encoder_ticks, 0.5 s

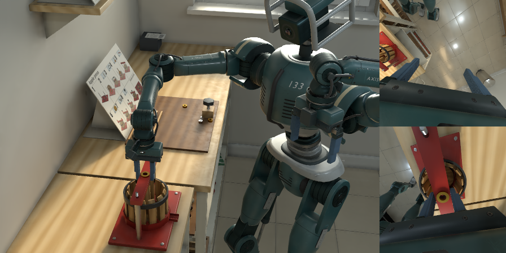R joints 89 31 -96 81 -90 83 4, 533 -160 182, 0 0 -100, 72 -70 0, 36. L joints -3 128 30 108 135 -98 33, 334 319 479, 0 0 -100, 0 100 0, 110. Torso joints 456. Base. Camera 1185 964 1158, -51 -69 -52, -81 59 1
3062,2405,953,2970,1025,2996,2093,36,2014,3509,2390,3273,3580,931,2420,110,456,0,0,2048

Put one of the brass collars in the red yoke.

3068,2406,956,2971,1030,3003,2093,52,2014,3508,2390,3273,3580,931,2420,110,457,0,0,2048
